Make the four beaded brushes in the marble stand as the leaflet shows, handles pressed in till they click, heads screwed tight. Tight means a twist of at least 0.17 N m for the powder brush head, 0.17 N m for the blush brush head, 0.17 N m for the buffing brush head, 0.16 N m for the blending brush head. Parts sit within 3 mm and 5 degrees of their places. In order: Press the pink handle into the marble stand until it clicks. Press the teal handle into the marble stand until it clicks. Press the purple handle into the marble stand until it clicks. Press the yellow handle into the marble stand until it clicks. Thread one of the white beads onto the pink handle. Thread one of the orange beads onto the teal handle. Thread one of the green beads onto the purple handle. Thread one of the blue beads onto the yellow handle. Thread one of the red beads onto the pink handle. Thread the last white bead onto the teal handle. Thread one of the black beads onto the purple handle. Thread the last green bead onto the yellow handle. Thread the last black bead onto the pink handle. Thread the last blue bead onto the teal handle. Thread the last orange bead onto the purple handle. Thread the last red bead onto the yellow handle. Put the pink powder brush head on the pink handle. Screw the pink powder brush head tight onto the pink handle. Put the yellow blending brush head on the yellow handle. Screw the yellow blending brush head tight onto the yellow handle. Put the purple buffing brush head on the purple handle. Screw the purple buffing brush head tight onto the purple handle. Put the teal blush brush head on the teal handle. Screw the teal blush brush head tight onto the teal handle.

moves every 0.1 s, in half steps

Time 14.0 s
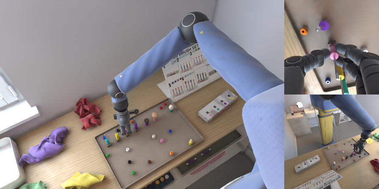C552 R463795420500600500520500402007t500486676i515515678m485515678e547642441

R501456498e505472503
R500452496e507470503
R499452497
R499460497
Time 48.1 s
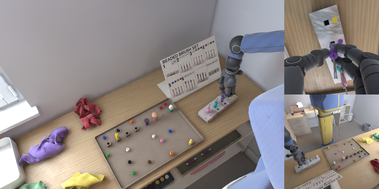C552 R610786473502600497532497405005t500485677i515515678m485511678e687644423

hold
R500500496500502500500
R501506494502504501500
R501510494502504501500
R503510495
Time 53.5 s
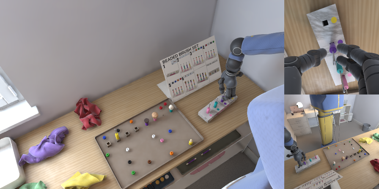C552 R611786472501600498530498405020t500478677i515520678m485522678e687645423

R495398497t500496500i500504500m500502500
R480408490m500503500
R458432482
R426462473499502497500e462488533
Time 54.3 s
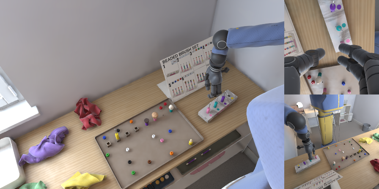C552 R582769462501600499528499404028t500474677i515524678m485524678e677640430

R401498456499502502500
R402498459e424500543
R399496460500502500500e416496541
R399498460500502500500e412496539
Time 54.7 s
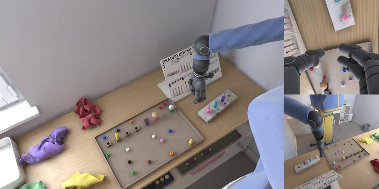C552 R560769453501600499526499404028t500474677i515524678m485524678e659639440

R402498459
R402496459
R400498458499502502500
R402498459e407506526
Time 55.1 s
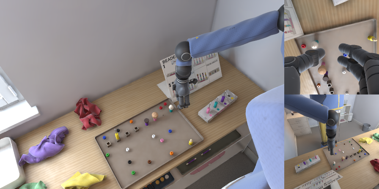C552 R541770446501600499525499403028t500474677i515524678m485524678e639640447

R401498461502502501500e402502523
R399498460502502501500e400504518
R400498458e402508515
R402498459499502502500e404508511
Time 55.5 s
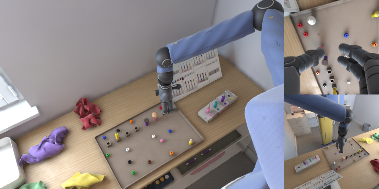C552 R516770437501600499524499403028t500474677i515524678m485524678e616640451

R402498459
R402496459
R402498459502502501500
R399498460
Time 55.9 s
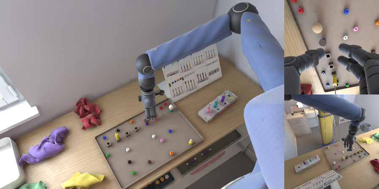C552 R494770429501600500523499403028t500474677i515524678m485524678e593642452

R399498460502502501500e401508489
R400498458e401504485
R402498459e402508481
R399496460501502503500e404508478
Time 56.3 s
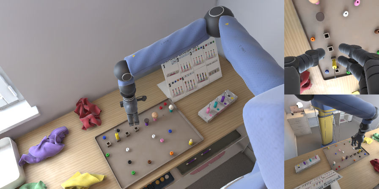C552 R472770421501600500522500402028t500474677i515524678m485524678e570643448

R404500460
R405496463501502503500
R415502465
R437512474
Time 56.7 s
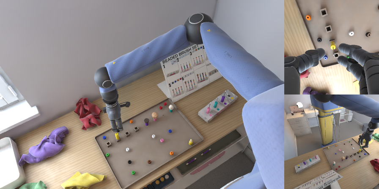C552 R453771413500600500520500402028t500474677i515524678m485524678e551646442

R466518483
R488510492
R497500496
hold
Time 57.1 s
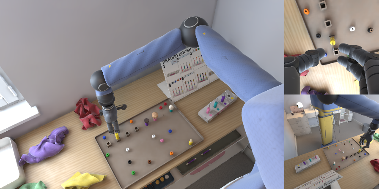C552 R450773412500600500520500402028t500474677i515524678m485524678e546648440

R499498497500502500500
hold
hold
R502526496t500501500i500499500m500499500
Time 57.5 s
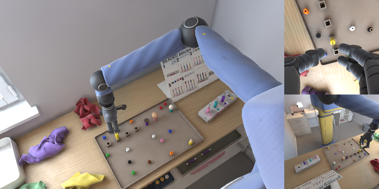C552 R449774412500600500520500402028t500474677i515524678m485524678e546648440

R502556496t500503500i500497500m500497500
R501578498t500503499i500499500m500498499e487550489
R499584497t500502500i500498500m500498500e482548487
R498572495t500502500m500498500
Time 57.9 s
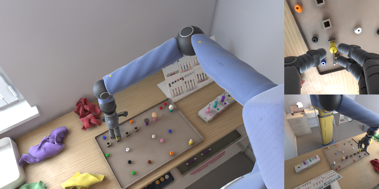C552 R450792412501600500520499402022t500477676i515522678m485522678e544657438

R500554496t500500501
R501526498t500502500i500498500
Rt500499500i500499500
hold
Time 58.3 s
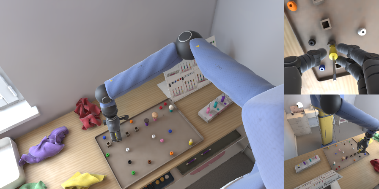C552 R450797412500600500520500402020t500478677i515521678m485521678e543662437

Rt500504500i500497500m500496500
Ri500496500m500495500
Rt500505500i500496500m500495500
Rt500505500i500496500m500495500
